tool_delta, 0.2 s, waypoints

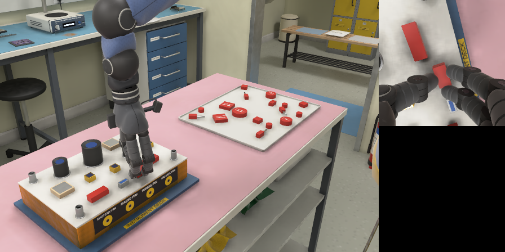R -129 514 768, 7 100 -4, 49 -6 -87, 6, tips 0 -16 176, 15 15 177, -15 10 176. Base. Camera 616, 0 46 89, 100 0 0

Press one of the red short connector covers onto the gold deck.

R500499502500500500494t500513495i500480491m500498499
